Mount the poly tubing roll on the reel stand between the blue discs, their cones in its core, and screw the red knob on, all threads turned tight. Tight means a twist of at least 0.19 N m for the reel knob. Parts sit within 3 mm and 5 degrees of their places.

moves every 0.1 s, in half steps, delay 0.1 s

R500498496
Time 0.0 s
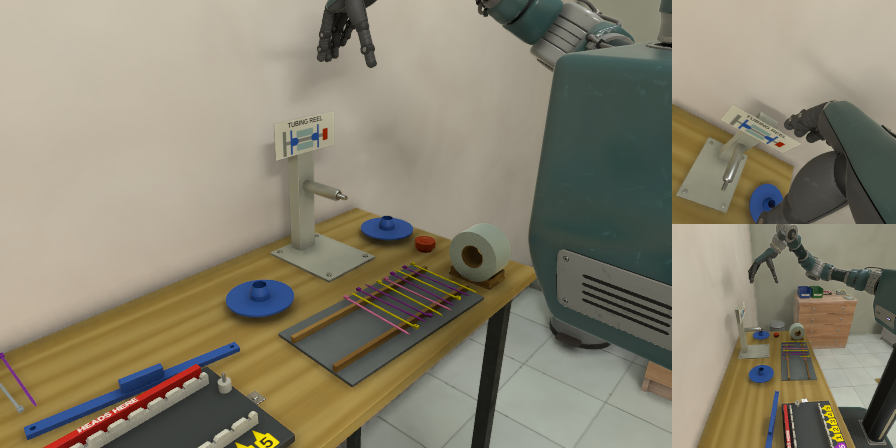C524 R506524483500600501434500576096t515488623i521606624m504606625r487607622l472604602e594518467

R500504496
R500518496e500520500
R501534497e500538500
R501546497e500548500
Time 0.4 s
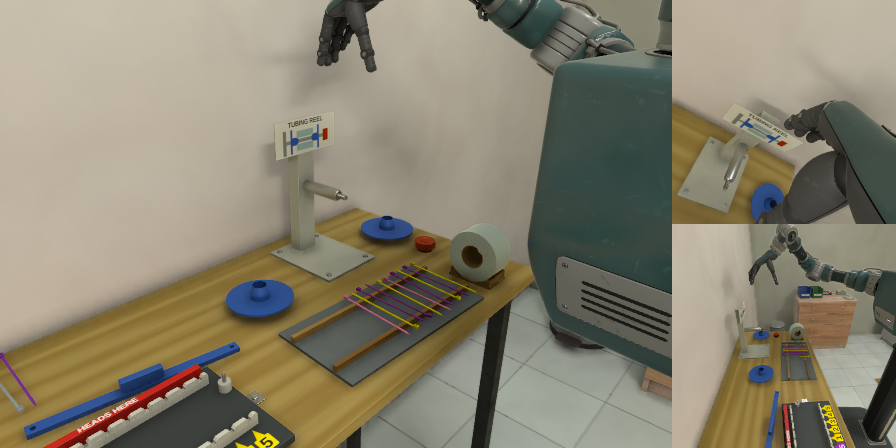C524 R506528483500600500434500576096t515488623i521606624m504606625r487607622l472604602e594522467

R501550497e503550501
R500552496e503550501
R500546496e503548501
R501540497e500544500
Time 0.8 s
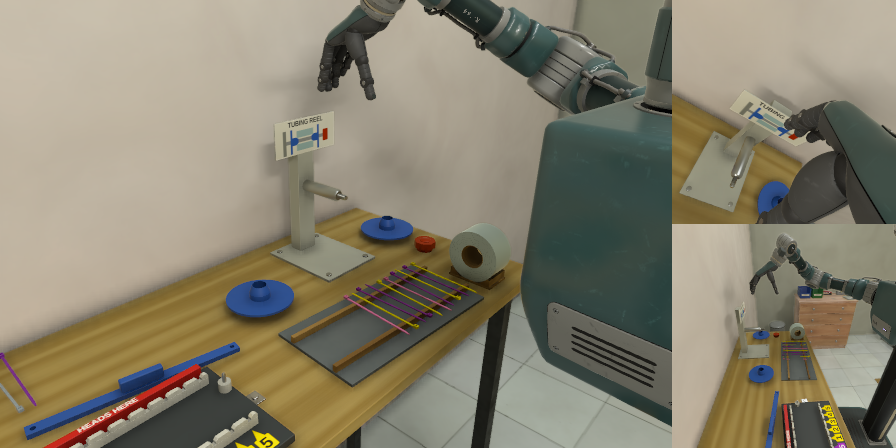C524 R506539483500600500434500575096t515488623i521606624m504606625r487607622l472604602e594532467

R501528497e497538499
R501512497
hold
hold
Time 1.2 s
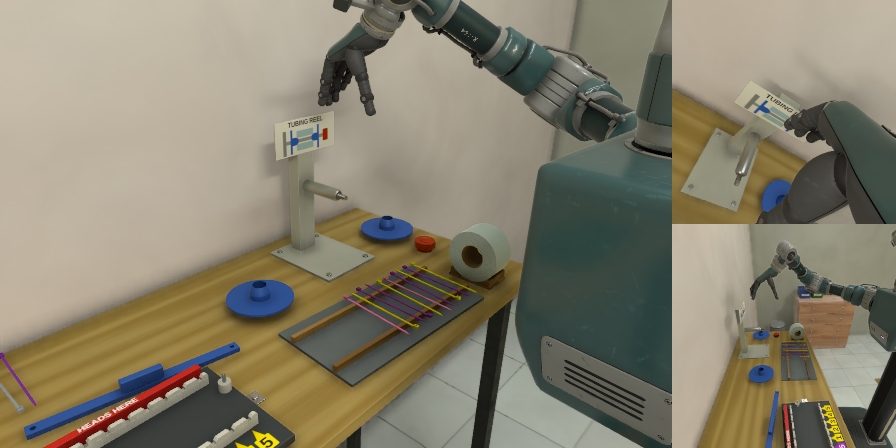C524 R506543483500600500434500576096t515488623i521606624m504606625r487607622l472604602e594537467

hold
hold
R506518510500506500500t500502501i500498501m500498500r500498500l500499501
R514536524500514500500t500507501i500493501m500492500r500492500l500495503
R521556539500522500500t500511501i500489501m500488500r500488500l500492504
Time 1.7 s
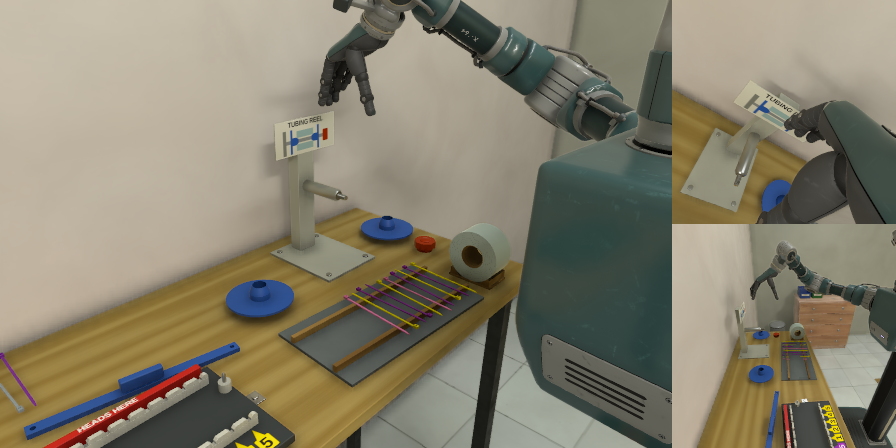C524 R507546484500600500437500577096t515489623i521605625m504605625r487605622l472604603e596539467

R526568547500526500500t500512501i500487500m500488500r500488500l501492504
R530576554500530500500t500512500i500489500m500488500r500488500l501492504
R531580556502532499500t500505500i500498500m500498500r500494500
R532580558502532499500t500512500i500495500m500497500r500494500l500493502
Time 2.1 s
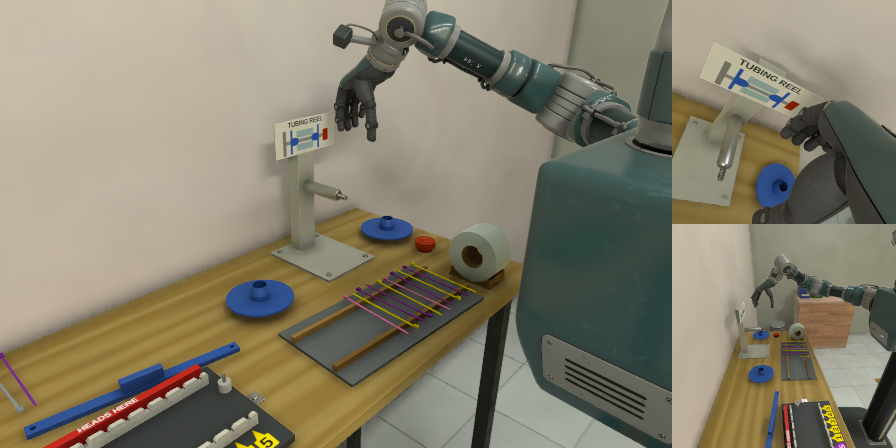C524 R513561496500600500454500589072t515504625i521589625m504590625r488590622l473594608e602546468

R531580559500532500500t500502500i500498500m500498500r500498500l500495501
R531580559500532500500t500504500i500496500m500495500r500496500l500496501
R531582556500532500500i500497500m500495500
R532582558502532499500t500512499i500494500m500498500
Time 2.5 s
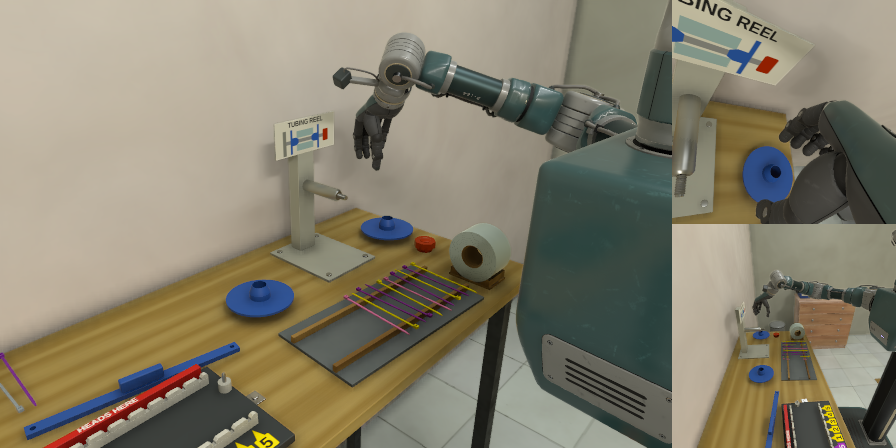C524 R520579509500600500477500597064t515509625i521587625m504587625r488586622l473588609e605552467

R532580558502532499500t501528496i500486499m500494499
R530576554500530500500t500498500i501500500m500499500
R528572551500528500500i500504500
R523558542503524501500
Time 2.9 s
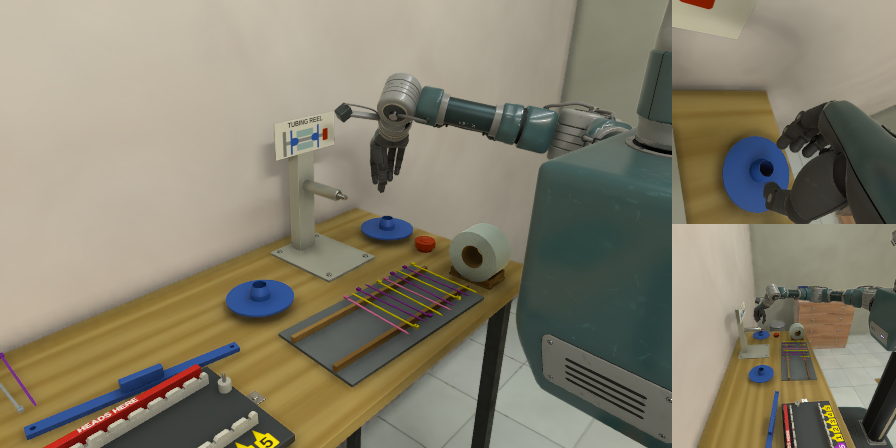C524 R527596522500600499500501600045t515522624i521579625m504583625r488585622l473587609e605558467

R518542529503518501500
R508522514
hold
hold
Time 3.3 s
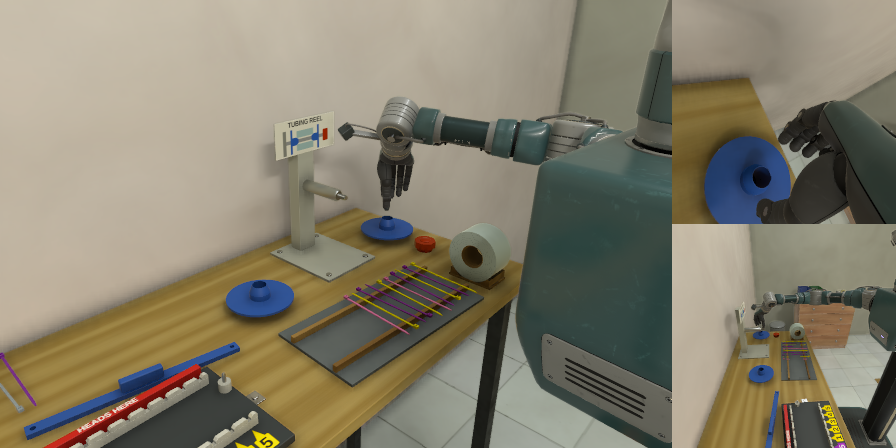C524 R530605528500600500510500599060t515509624i521584625m504584625r488585622l473587609e604560466

hold
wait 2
R500496496
hold
R500496496
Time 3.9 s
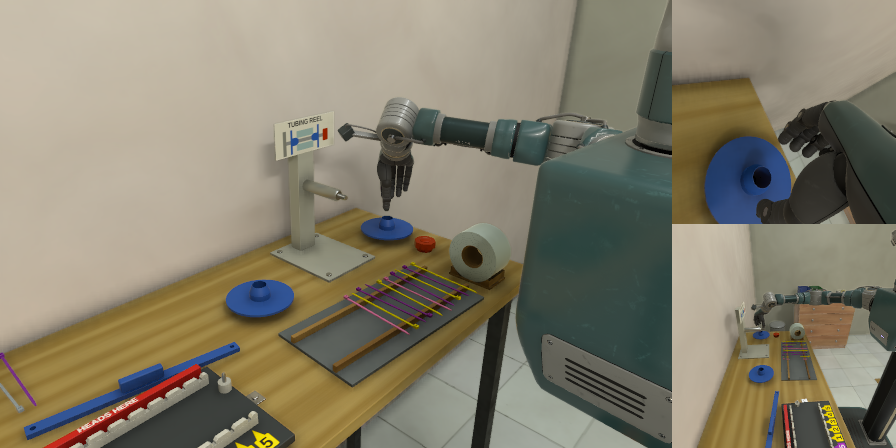C524 R530604528500600500510500599060t515509624i521584625m504584625r488585622l473587609e604560466

hold
hold
R502514499t500503500i500497500m500497500r500497500l500498500
R502530499t500505500i500498500m500499500l500497500
R502542499t501514499i500493500m500496500
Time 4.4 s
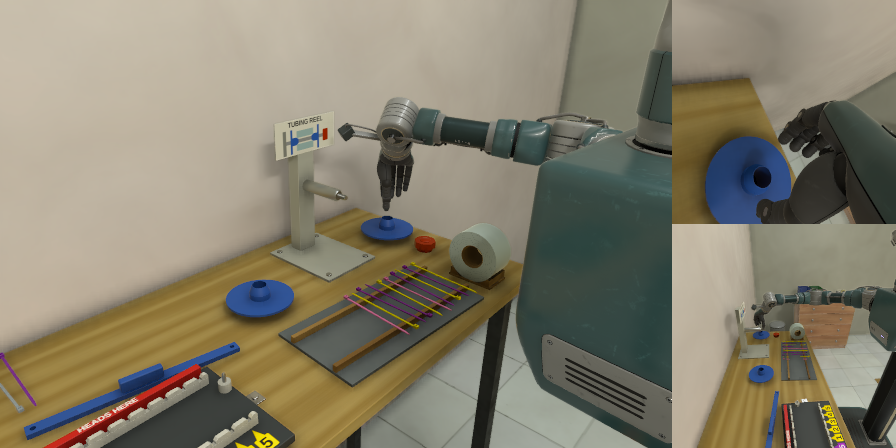C524 R530606528500600500510500599058t515510624i521583625m504583625r488583622l473586609e604561466

R503546501500502500500t500503500i500498500m500499500
R502542499t500498500i501500500m500499500
R501532497500500500500i500502500
R501522497
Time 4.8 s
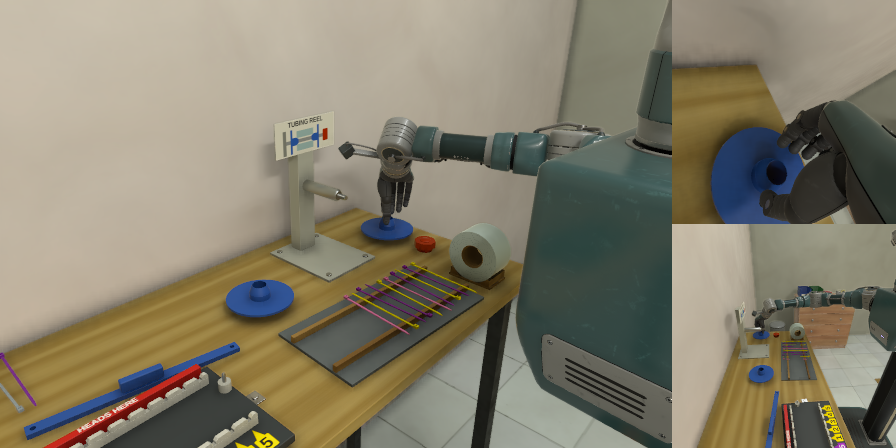C524 R530616528500600500511500599051t515515624i521580625m504582625r488582622l473584609e603565466

R501512497
Rt500499500
hold
hold
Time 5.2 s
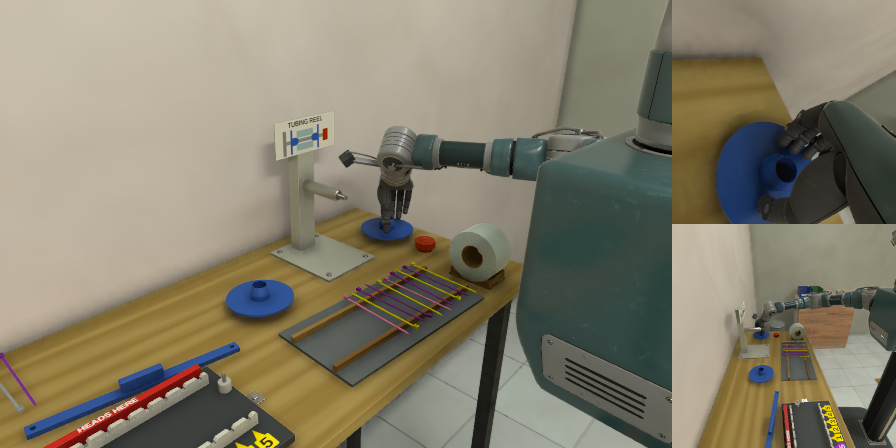C524 R531618528500600500511500599054t515513624i521581625m504582625r488582622l473584609e603566465

Rt500506500i500494500m500494500r500494500l500495500
Rt500512500i500489500m500489500r500489500l500490500
Rt500512500i500488500m500488500r500488500l500489500
Rt500511500i500488500m500488500r500488500l500489500
Rt500510500i500488500m500488500r500488500l500489500
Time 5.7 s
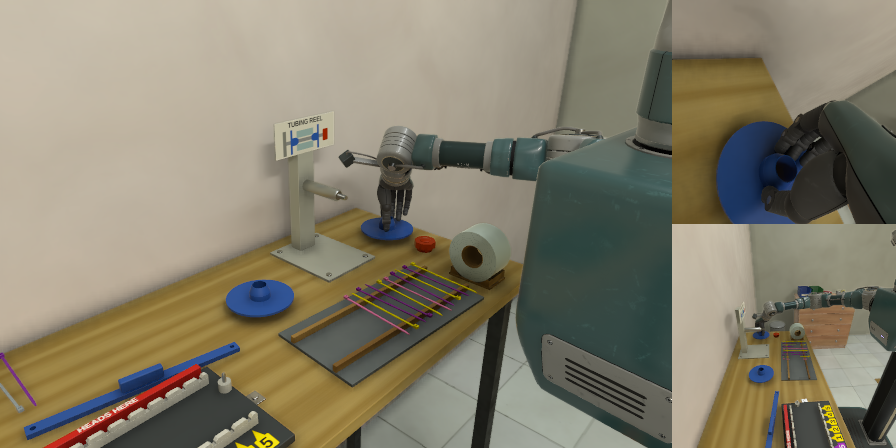C524 R531618528500600500511500599032t515523625i521570626m504570626r488569622l473572609e603565465

Rt500504499i500498499m500500499r500496500l500495500
Rt501517495i500494497m500499498
Rt503528491i499490496m500497497
Rt503527491i499487496m500494497
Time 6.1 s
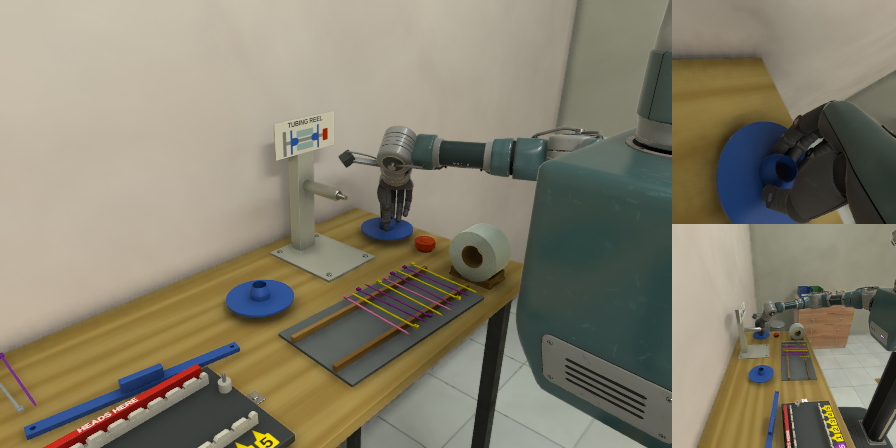C524 R531618528500600500511500599030t515526624i521570625m504570626r488565622l472567609e603566465

R501496497t503526491i499482495m501489497r500498500l500498500
R501488497r500497500l500497500
R499476498
R500462496
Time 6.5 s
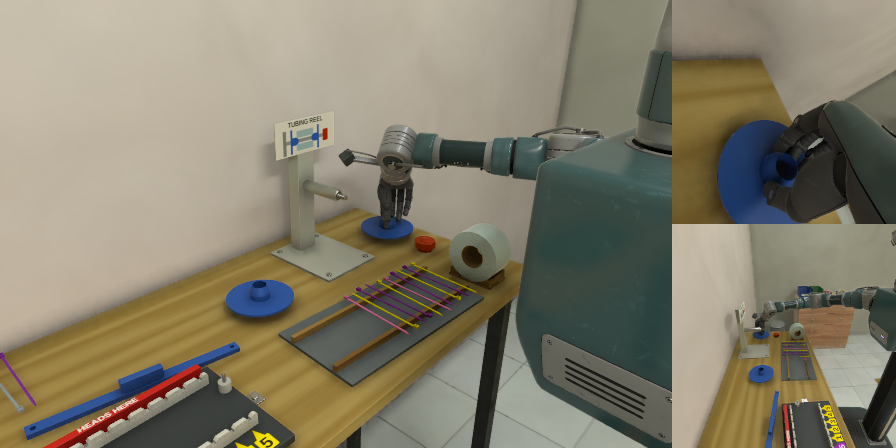C524 R531616528500600500510500599029t515526624i522569625m504570626r488563622l472565609e603565466

R501452495499502503500
R505446492499504505500
R509448488495508508500
R514454480494514513500
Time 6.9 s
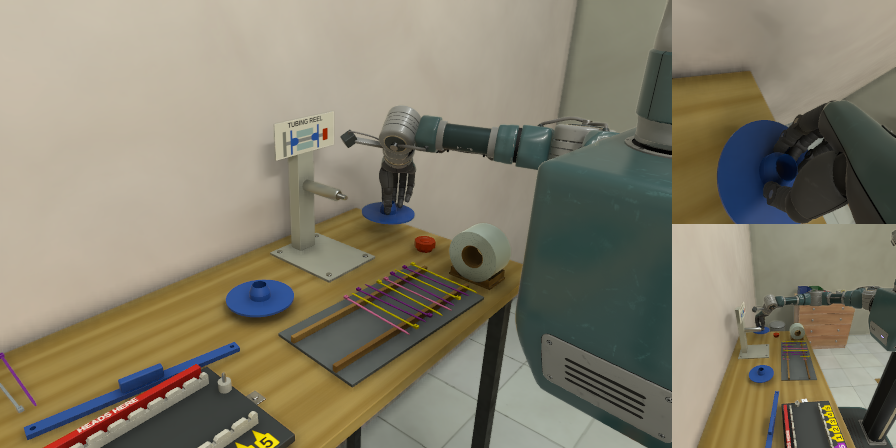C524 R531606527496600498514502599028t515526624i522569625m504570626r488562622l472564609e606561466

R519464474491520517500
R525470471489522521500
R525474468488524523500e543506493
R527474467488524523500
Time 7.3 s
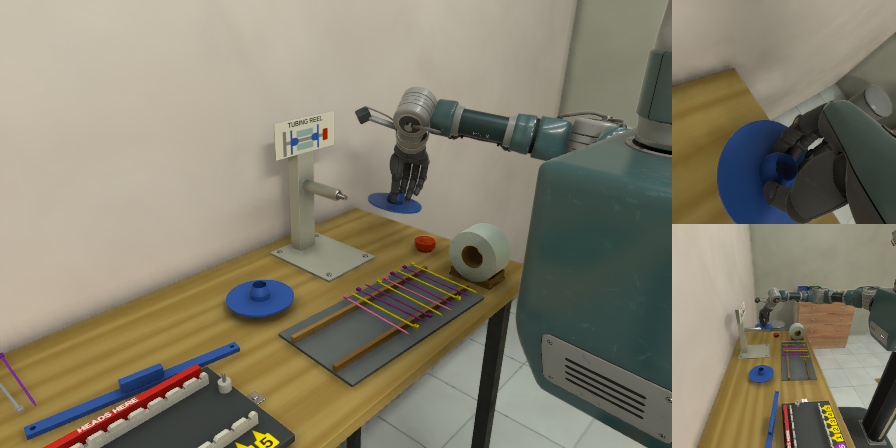C524 R536599521480598493528513595028t515526624i522569625m504570626r488562622l472564609e614560465

R526476466488524523500
R524476467488524523500
R526476466488526523500
R526476466488526523500
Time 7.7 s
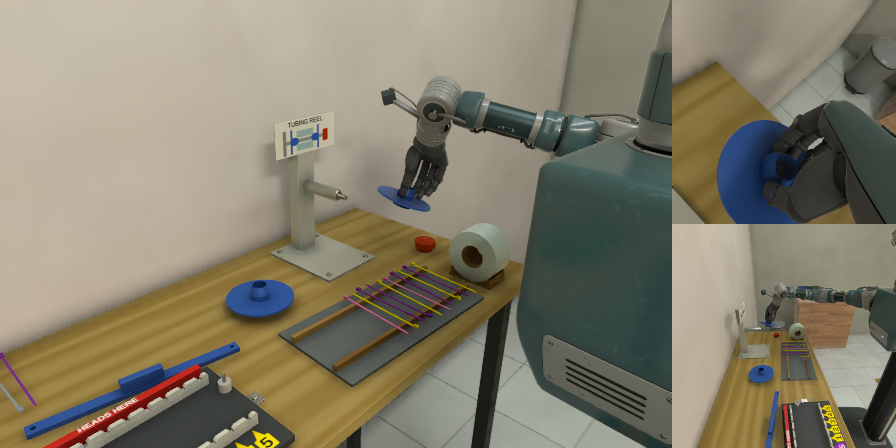C524 R541594514461592491542527587028t515526624i522569625m504570626r488562622l472564609e624560463

R526476466488524523500
R524476467488524523500
R526476466488524523500
R523478468488524523500
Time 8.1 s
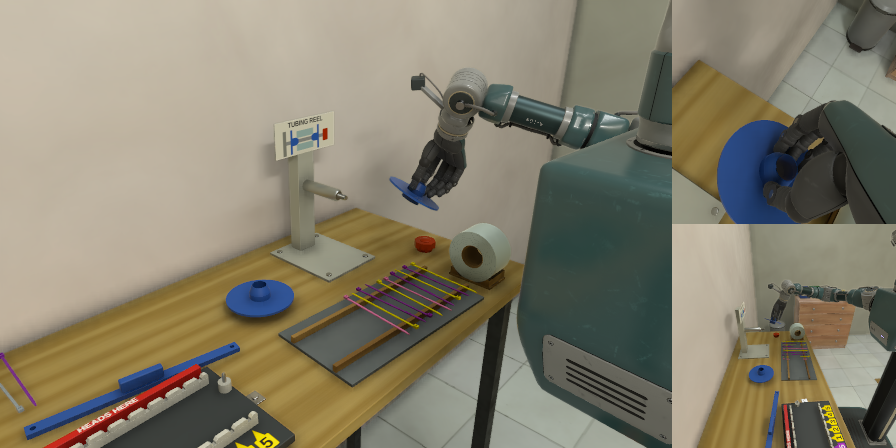C524 R546589507444582493551542575028t515526624i522569625m504570626r488562622l472564609e634559460

R518480468488524523500
R509486469488524523500
R499492471489524525500
R489498474488524523500
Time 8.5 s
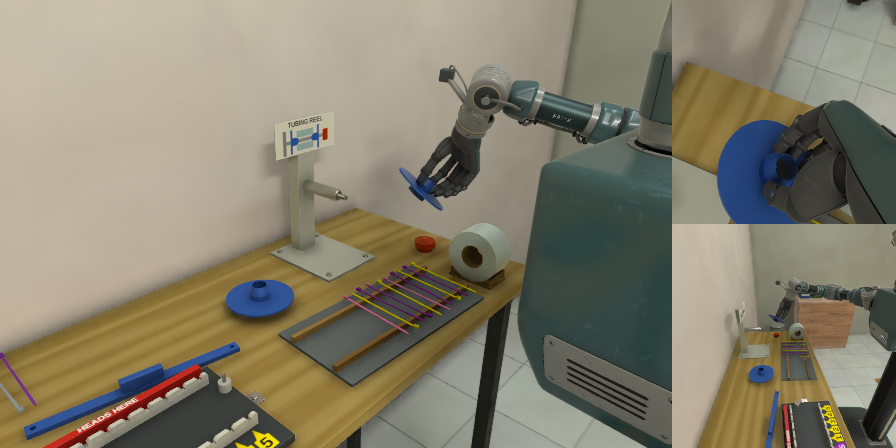C524 R547586501429570498555557561028t515526624i522569625m504570626r488562622l472564609e642557456

R481500476487524524500
R478504478488524523500
R477506477488524523500
R476504475489524525500
